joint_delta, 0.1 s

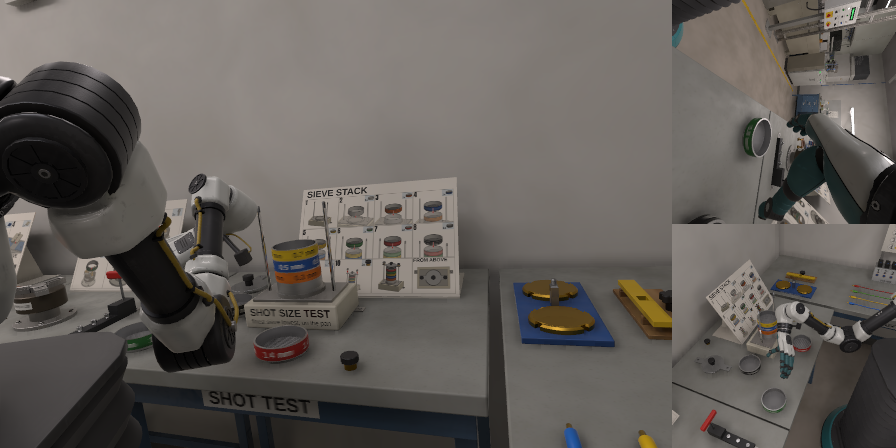R joints 34 3 99 60 -106 -107, 552 -77 124, 56 38 -73, -53 85 3, 96, tips 15 -20 118, 21 114 120, 3 114 121, -13 115 117, -29 112 97. Torso joints 335. Base. Camera -370 -375 367, 98 -6 -17, -8 -99 -11

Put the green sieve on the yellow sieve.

R515436415455499427500t500500500i500500500m500500500r500500500l500500500
